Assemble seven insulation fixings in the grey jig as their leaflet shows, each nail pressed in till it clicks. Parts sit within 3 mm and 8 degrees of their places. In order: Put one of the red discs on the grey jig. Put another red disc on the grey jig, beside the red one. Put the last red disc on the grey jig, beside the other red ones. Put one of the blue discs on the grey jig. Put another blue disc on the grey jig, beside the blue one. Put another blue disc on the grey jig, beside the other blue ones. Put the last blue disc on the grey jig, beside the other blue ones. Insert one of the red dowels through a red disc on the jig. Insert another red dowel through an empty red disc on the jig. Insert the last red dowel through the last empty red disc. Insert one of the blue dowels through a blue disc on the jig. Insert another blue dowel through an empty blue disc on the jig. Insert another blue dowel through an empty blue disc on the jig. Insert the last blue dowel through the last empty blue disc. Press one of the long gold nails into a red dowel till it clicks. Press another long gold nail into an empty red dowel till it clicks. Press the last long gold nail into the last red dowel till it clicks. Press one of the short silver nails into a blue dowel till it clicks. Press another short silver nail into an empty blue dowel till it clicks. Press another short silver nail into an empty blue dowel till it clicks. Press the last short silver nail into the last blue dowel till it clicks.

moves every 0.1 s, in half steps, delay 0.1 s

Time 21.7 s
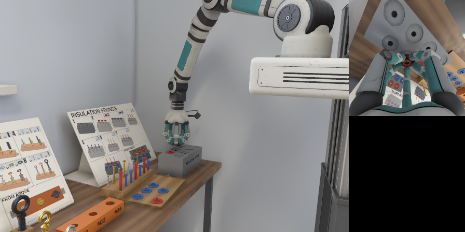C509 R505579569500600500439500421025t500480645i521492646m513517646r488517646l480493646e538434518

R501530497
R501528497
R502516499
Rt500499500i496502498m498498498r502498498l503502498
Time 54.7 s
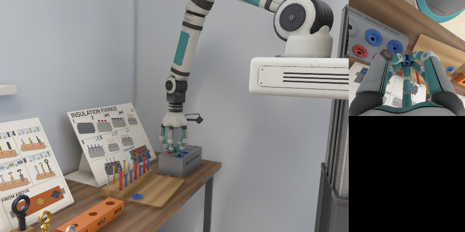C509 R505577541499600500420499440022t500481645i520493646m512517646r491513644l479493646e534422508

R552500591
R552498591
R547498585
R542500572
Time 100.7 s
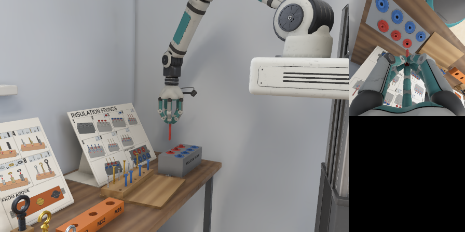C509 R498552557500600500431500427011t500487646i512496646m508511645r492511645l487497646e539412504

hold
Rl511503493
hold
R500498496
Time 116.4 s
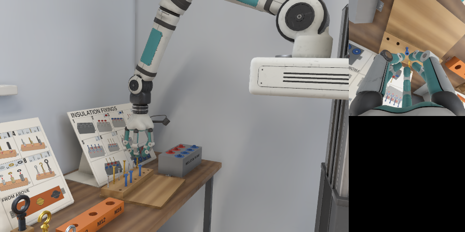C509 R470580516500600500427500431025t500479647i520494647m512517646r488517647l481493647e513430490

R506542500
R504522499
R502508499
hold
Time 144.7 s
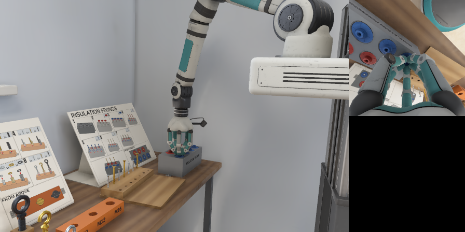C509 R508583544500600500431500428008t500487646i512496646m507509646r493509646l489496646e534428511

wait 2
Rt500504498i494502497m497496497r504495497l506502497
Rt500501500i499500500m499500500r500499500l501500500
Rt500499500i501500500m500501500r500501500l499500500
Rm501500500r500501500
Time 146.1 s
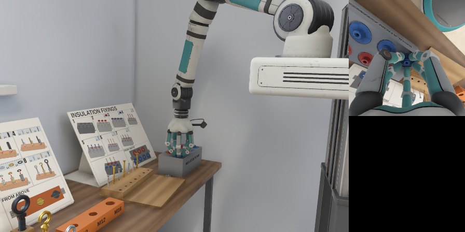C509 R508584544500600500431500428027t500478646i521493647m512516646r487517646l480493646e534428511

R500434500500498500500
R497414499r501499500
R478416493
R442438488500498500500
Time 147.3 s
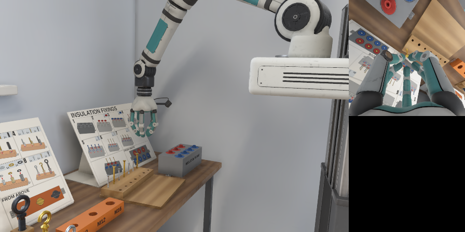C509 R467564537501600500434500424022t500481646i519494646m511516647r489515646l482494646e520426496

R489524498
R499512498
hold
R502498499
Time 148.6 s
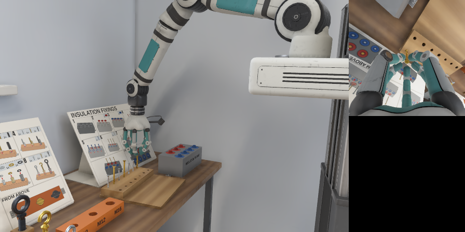C509 R465582536501600500434500425022t500481646i519494646m511516647r489515646l482494646e515439499

hold
hold
Ri499501500m499498500r501499500
Rt500504500i496502500m497496500r503496500l504502500
hold
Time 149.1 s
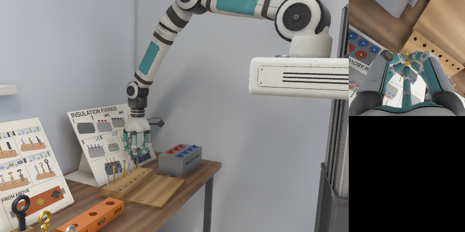C509 R465583536500600500434500425020t500481646i518494646m511514647r489514647l482494646e515440499

Ri496501500m497496499r503496500
Rt500504501i496501500m497496500r503496500l504501500
Ri496501500l504501500
Rt500504500i496501500m498498500l504501500
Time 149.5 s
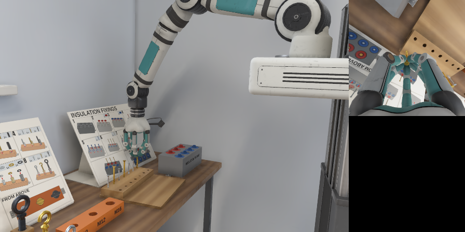C509 R465583536500600500434500425010t500486647i513496647m508510647r492510647l487496647e515440499

Rt500503498i495502498m496495497r504495497l505502498
Rt500509494i487504492m492488491r509488491l512504492
Rt500513492i481506487m488483486r513483486l518506487
Rt500512492i482506487
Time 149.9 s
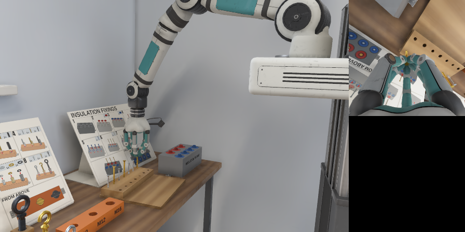C509 R465583536500600500434500425001t500490645i509497645m505506644r495506644l491497644e515440499

R502488499t500511493i483506488m489486488r511486488l516505489
R502476499t500511493l516506489
R502460499r511485488l517506488
R504446500t500511493m489485487
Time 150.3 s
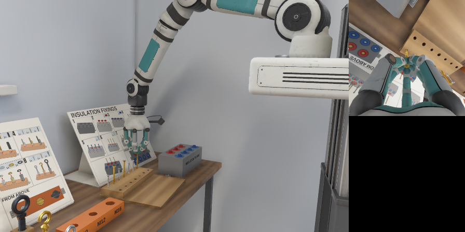C509 R465578536500600500434500425000t500491644i508497644m505506644r496506644l492497644e516436498

R503430501
R508422505
R530434527
R554458552
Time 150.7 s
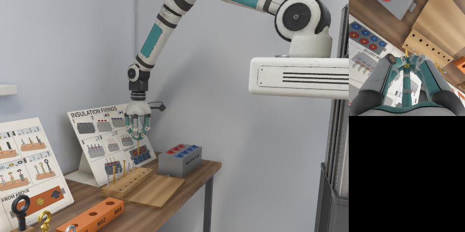C509 R468563539500600500435500424000t500491644i508497644m505506644r496505644l492497644e521424497

R569480568500502500500
R573492573500504500500
R575500572
R574500570500502500500
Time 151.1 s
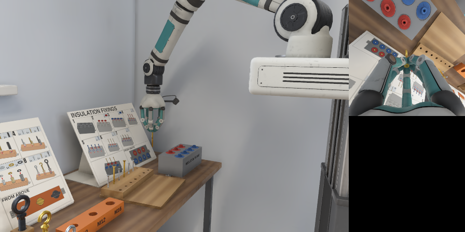C509 R483561554500600500433500426000t500491644i508497644m505506644r496505644l492497644e530422504

R572498571500502500500
R572498571502502499500
R572498571502502499500
R568498566500502500500
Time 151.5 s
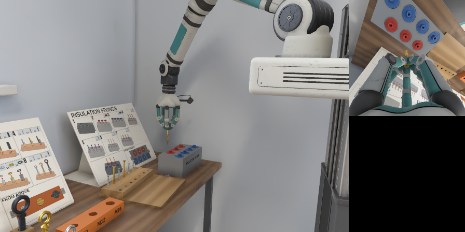C509 R499561570500600500432500427000t500491644i508497644m505506644r496505644l492497644e539424513

R560498556500502500500
R549498545
R534502532
R522504519
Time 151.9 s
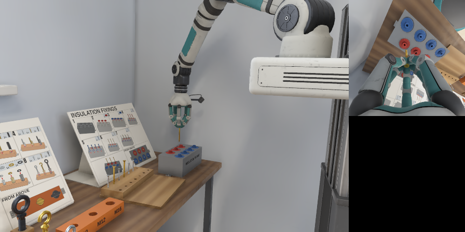C509 R509562581499600499431499427000t500491644i508497644m505506644r496505644l492497644e545427518

R512502508
hold
hold
hold
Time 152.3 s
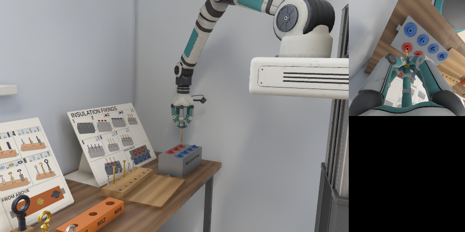C509 R511562582500600500431500427000t500491644i508497644m505506644r496505644l492497644e545427518

R501498497
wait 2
R498502494
R496508489
R496512491
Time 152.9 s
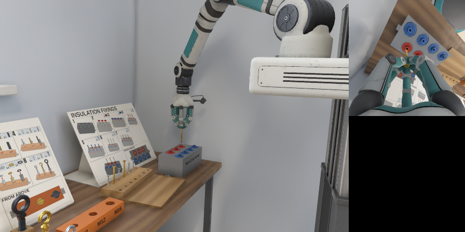C509 R510563581500600500431500427000t500491644i508497644m505506644r496505644l492497644e545428518

R499514496
R502514499
R502516499
R502516499
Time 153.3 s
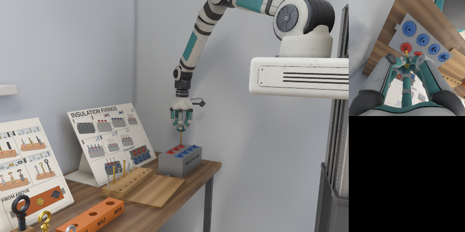C509 R510567581500600500431500427000t500491644i508497644m505506644r496505644l492497644e544430519

R504518499
R504520499
R504520500
R506524498
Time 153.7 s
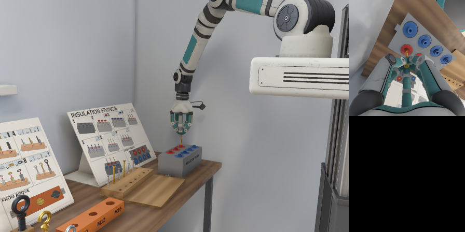C509 R510570581500600500431500427000t500491644i508497644m505506644r496505644l492497644e544432520

R506528498
hold
hold
R502508495
R502502495t500509495i487505491m491489491r508489491l513505492
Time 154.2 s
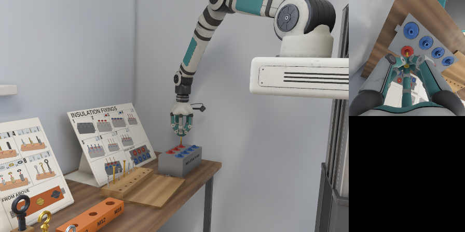C509 R510572582500600500431500427000t500491644i508497644m505506644r496505644l492497644e544434521

Rt500503498i495502497m497496497r503496497l504502497
Rt500499500i501500500m500501500r500501500l499500500
hold
Rt500499500m501501500r500501500l499499500
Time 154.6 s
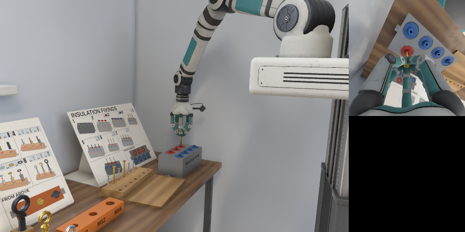C509 R510572582500600500431500427002t500489645i510497645m506507644r495506645l491497644e544434521

R503502497i501499500r499500500l499499500
Rt500497500i503499500m502502500r498502500l497498500
Rt500493500i507498500m505505500r495507500l493498500
Rt500492501i508498501m505507501r494508501l493498501
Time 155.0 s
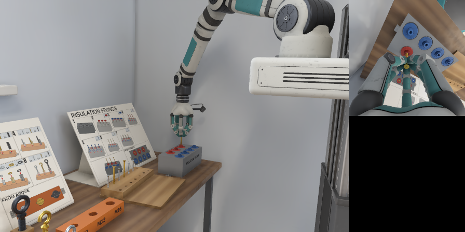C509 R511572582500600500431500427008t500486645i512496645m507509644r493508645l488495644e544434521

Rt500495502m505506502l494499502
R501494497i503499502m502504502
R500474496
R495452491m500501501r500501501
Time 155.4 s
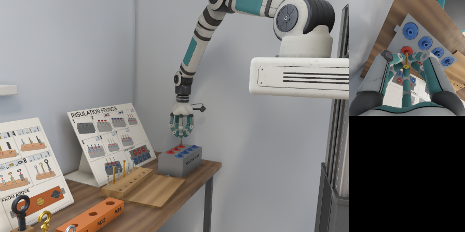C509 R511570581500600500431500427021t500481647i518494646m511514646r488515646l482494646e544433520

R477448468
R458460441
R444478425
R437492419
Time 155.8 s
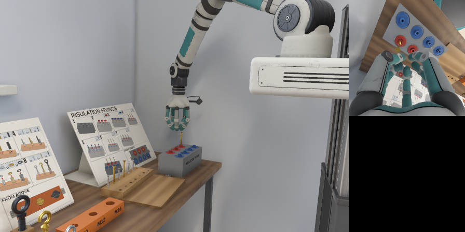C509 R502562571500600500431500427022t500481647i518494647m512515647r488516647l482494646e540424513

R435498415500498500500
R435498415
R436498417500498500500
R438498417
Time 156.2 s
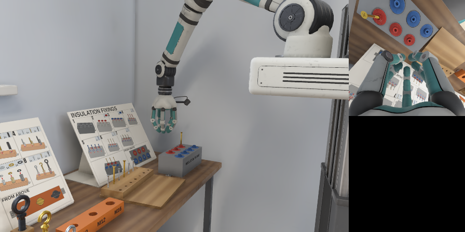C509 R487562553500600501432501426022t500481647i518494647m512515647r488516647l482494646e531421504

R438498417498498501500
R436498417
R436498417498498501500
R436498417
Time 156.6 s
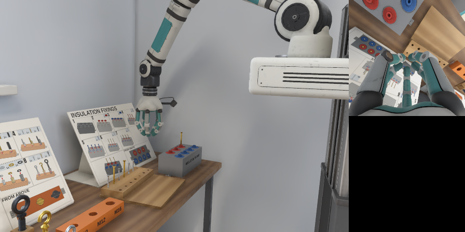C509 R473562534500600500433500426022t500481647i518494647m512515647r488516647l482494646e523420495

R436498417501498502500
R438500417501496502500
R444506425
R452512437
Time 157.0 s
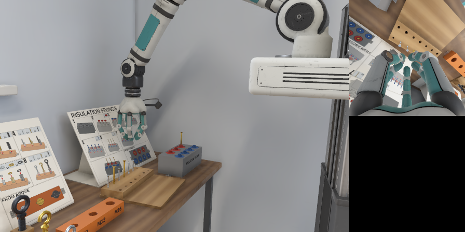C509 R459563517500600501435501424022t500481647i518494647m512515647r488516647l482494646e516421485

R470522460498500501500
R487528482
R499518496
R502504499
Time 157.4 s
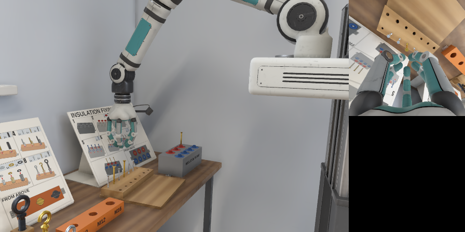C509 R455568511500600500435500424022t500481647i518494647m512515647r488516647l482494646e512425483

hold
hold
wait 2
R503498503
hold
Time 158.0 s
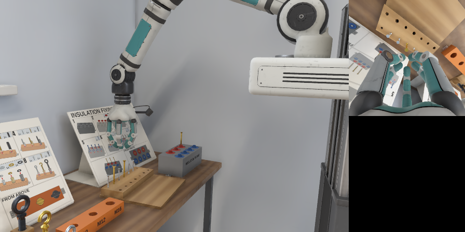C509 R455568511500600500435500424022t500481647i518494647m512515647r488516647l482494646e512425483

hold
hold
R507524502
R510548505
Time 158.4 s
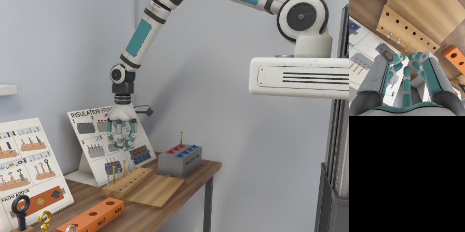C509 R455570511500600500435500424022t500481647i518494647m512515647r488516647l482494646e512427483

R511560506
R510556503
R507542502
R503522501
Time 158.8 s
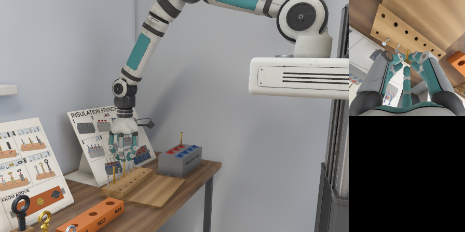C509 R456582512500600500435500424022t500481647i518494647m512515647r488516647l482494646e509435486

R502508499
R502502499
hold
R503498501t500502500i498501500m498499500r501498500l500500501
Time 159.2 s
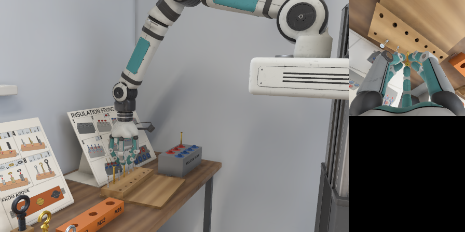C509 R457583512500600500435500424022t500481647i518494647m512515647r488516647l482494646e508436486

Rt500505500i495502500m496496500r503496500l504501501
Rt500505500r503496500
Rt500505500i495502500m497495500r504495500l505502500
Rt500502500i498500499m499498499r501499499l502501499
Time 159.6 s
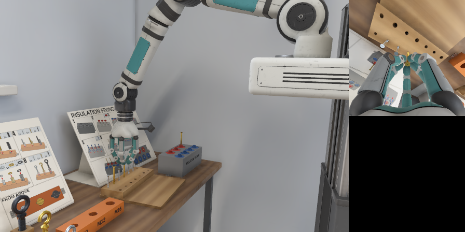C509 R457583512500600500435500424012t500486647i514496647m508512647r491512647l485495647e508436486

Rt500505498i493502496m495493496r505494496l508503496
Rt500510494i485505491m491487491r509488491l515505491
Rt500516491i479507486m487482486r513482486l522507486
R502496499t500514491i480507487m488483486
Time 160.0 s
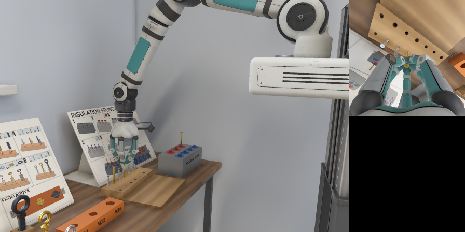C509 R457583512500600500435500424001t500490645i508497644m505507644r495507644l491497644e508436486

R502488499i483506489m489486488l517506488
R503476501t500511493
R503460501
R503448501m489485487
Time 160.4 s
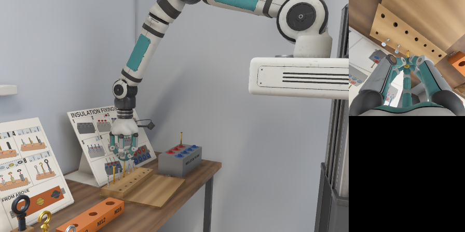C509 R457578512500600500435500424000t500492644i507497644m505506644r495507644l492497644e510432485

R503430501
R508422505
R526434529
R547456555
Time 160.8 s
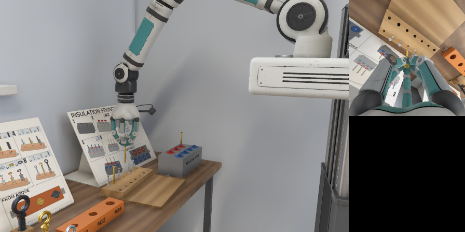C509 R459564515499600500435500424000t500492644i507497644m505506644r495507644l492497644e515421484

R561478571499502498500
R566494577
R566500577500502500500
R566498577
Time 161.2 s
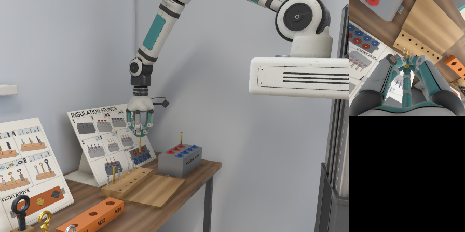C509 R472561531500600500434500425000t500492644i507497644m505506644r495507644l492497644e523418493

R568498577500504500500
R568498577
R566498577502502499500
R566498577502502499500
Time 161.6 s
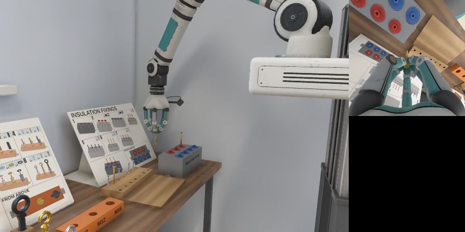C509 R487561548500600499432499427000t500492644i507497644m505506644r495507644l492497644e531418502

R565498574
R561498571502502499500i484505488l516507488
R553498561
R545500549
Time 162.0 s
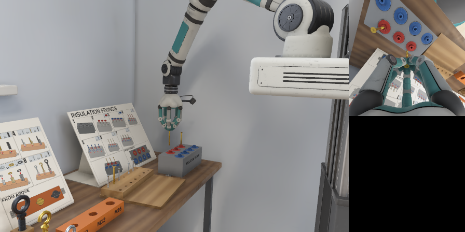C509 R499561562500600500431500427000t500492644i507497644m505506644r495507644l492498644e537420509

R532504533
R521504520
R510502509
R503500501
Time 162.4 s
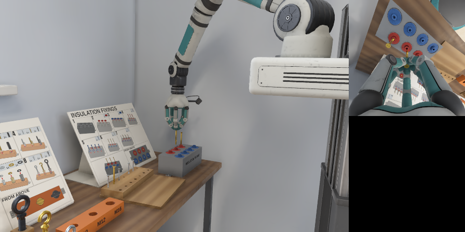C509 R505562569500600500431500427000t500492644i507497644m505506644r495507644l492498644e541422513

hold
R501498497
hold
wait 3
R500498496
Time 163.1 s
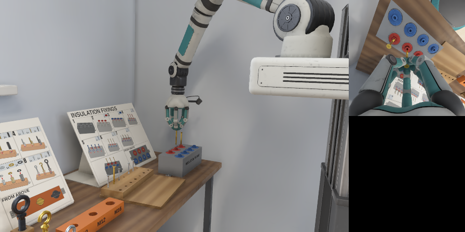C509 R505562569500600500431500427000t500492644i507497644m505506644r495507644l492498644e541422513

hold
hold
hold
R501504497i484506488m488486487l517506488
R499510498
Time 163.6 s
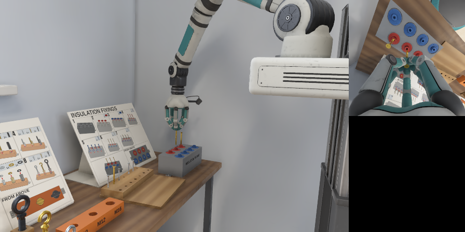C509 R505563569500600500431500427000t500492644i507497644m505506644r495507644l492498644e541423513

R499512498
R499512498
R501512497
R503514497
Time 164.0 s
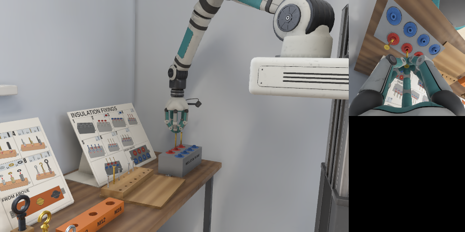C509 R504566569500600500431500427000t500492644i507498644m504507644r495507644l492498644e540424514

R504516499
R504516499
R503520497
R503522497
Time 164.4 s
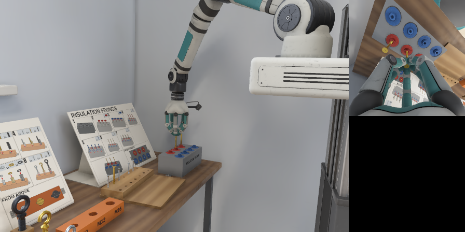C509 R504570569500600500431500427000t500492644i507498644m504506644r495507644l492498644e539427515

R503524497
R506526498
R504516499
hold
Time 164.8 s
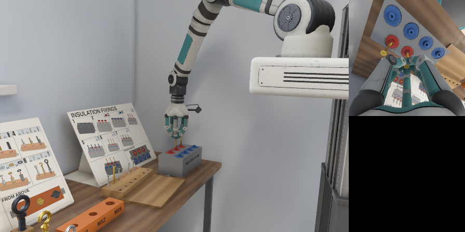C509 R505572569500600501431500427000t500492644i507498643m504506644r495506643l492498644e539429516

hold
R504508494
R504502494t500507496i488504492m491489491r507490493l513505491
Rt500503498i496501497m497496497r503496497l505502497
R503502497t500499500i501500500m500501500r500501500l499500500
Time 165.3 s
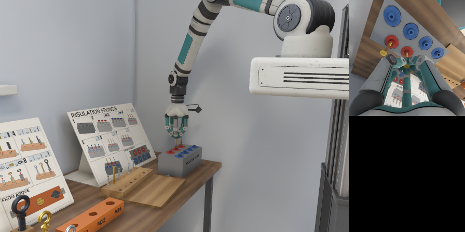C509 R505572569500600501431500427000t500492644i507498644m504507644r495507644l492498644e539429516

hold
Rt500499500m500501500r499500500l499500500
Ri501500500m501501500r499500500
Rt500497500i503499500m502502500r498502500l498499500
Rt500493500i507498500m506506500r495506500l493498500
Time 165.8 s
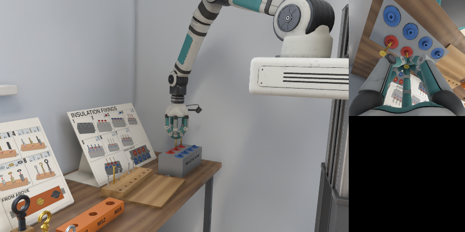C509 R505572569500600500431500427004t500490645i509497644m505508645r494508644l490497645e539429516

Rt500491501i509497502m506506501r494507501l491497501
Rt500494501r496506502l493497501
R501492497t500497501i504499502m502503502r498503502l497498502
R499472496t500500501
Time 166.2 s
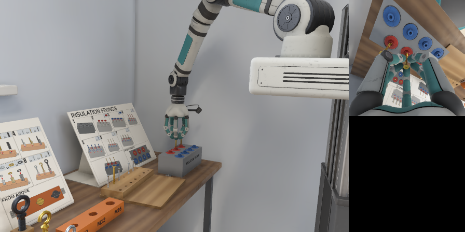C509 R505572569500600500431500427020t500481645i517495645m511514645r489515645l482494645e539429516

R494452490t500500501i500500501
R476452464
R457462437
R442478422
